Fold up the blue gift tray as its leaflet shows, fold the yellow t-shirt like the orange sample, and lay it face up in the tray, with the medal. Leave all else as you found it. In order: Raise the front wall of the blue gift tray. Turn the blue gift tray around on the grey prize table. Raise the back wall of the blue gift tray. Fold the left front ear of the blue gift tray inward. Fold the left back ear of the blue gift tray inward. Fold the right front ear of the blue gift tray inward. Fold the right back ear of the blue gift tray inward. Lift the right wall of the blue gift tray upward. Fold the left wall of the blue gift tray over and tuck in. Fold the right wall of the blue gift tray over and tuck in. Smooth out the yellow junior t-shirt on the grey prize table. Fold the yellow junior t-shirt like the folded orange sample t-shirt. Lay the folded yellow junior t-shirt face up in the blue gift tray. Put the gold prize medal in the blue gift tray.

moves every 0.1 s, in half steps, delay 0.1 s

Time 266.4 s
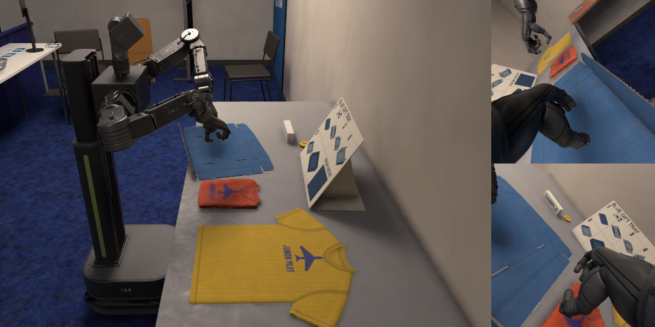C528 R473664609500600500593500536020t513517590i514562591m505537563r492534556l482533550e402627543 L457680676499600500473500596050t513492605i518429605m503429605r490429602l477428592e435606765

L486498501500546500500
L486498501498546499500
L483498502498548499500
L483498502499548502500
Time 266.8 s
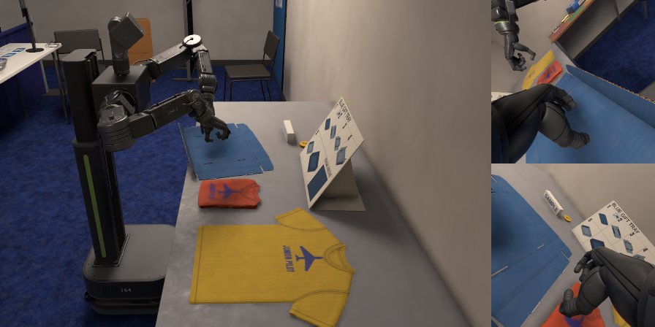C528 R474664609500600500593500536020t513517590i514562591m505537563r492534556l482533550e402627543 L454679676499600500501500600050t513492605i518429605m503429605r490429602l477428592e437613767

L484498500499548502500
L486498501500546500500e517526486
L486498501500546500500e517518483
L483498499500546500500
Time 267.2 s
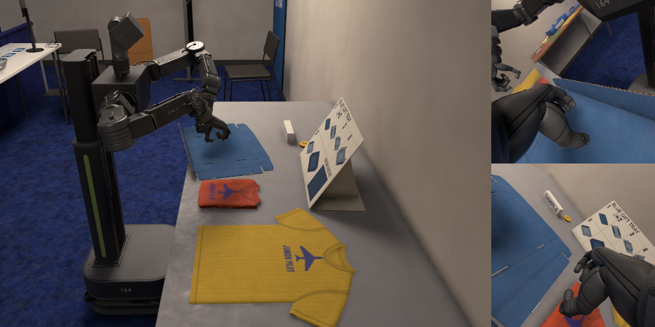C528 R474664609500600500593500536020t513517590i514562591m505537563r492534556l482533550e402627543 L452679676499600500532500595050t513492605i518429605m503429605r490429602l477428592e441620766

L478498495500546500500
L472500493500546500500
L471502491500546500500
L469502490500546500500
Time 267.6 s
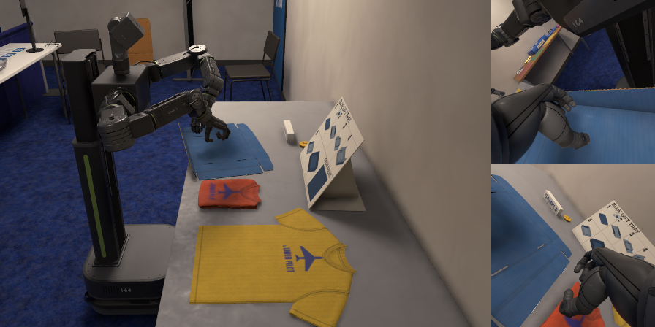C528 R474664609500600500593500536020t513517590i514562591m505537563r492534556l482533550e402627543 L449679675499600500554500584050t513492605i518429605m503429605r490429602l477428592e443623763

L468502489499546502500e522508461
L469502487499546502500
L468502489500546500500e520498457
L468502489498546499500e518494460
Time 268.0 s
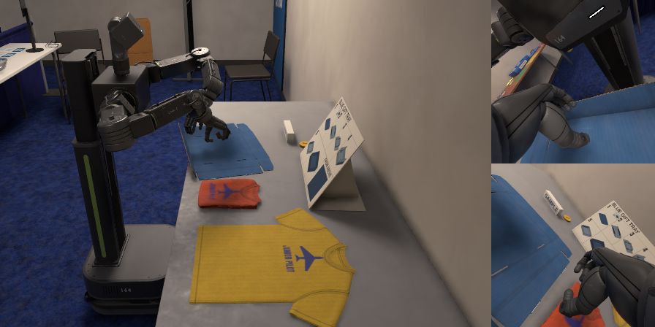C528 R473664609500600500593500536020t513517590i514562591m505537563r492534556l482533550e402627543 L444679673499600500575501566050t513492605i518429605m503429605r490429602l477428592e447625757

L468500489498546499500
L468500489500546500500
L468500489500546500500
L472502490500542500500e514494455
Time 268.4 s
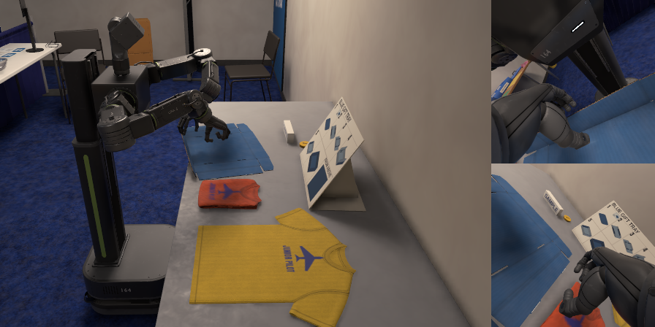C528 R473664609500600500593500536020t513517590i514562591m505537563r492534556l482533550e402627543 L438680670499600500592501539050t513492605i518429605m503429605r490429602l477428592e451624748

L480502493500528500500e508490468
hold
hold
hold
